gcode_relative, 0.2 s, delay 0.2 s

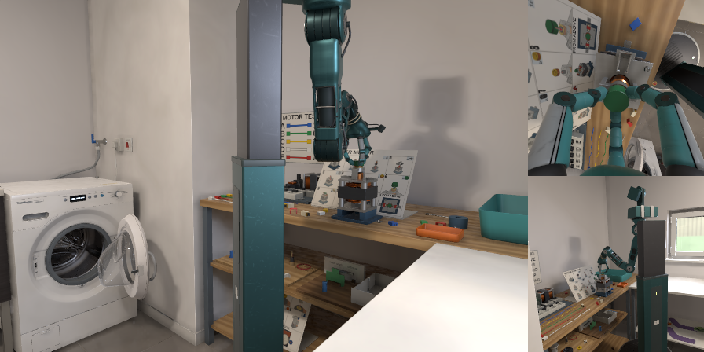R 331 267 224, 11 3 -99, -94 -31 -11, 31, tips 0 -23 151, 22 13 151, -19 11 152. Base. Camera -283 -900 296, 20 97 -10, 98 -20 0

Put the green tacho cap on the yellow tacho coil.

G91 G1 X-0.2 Y0.0 Z-4.4 A0.0 B0.0 C0.0 S16.2
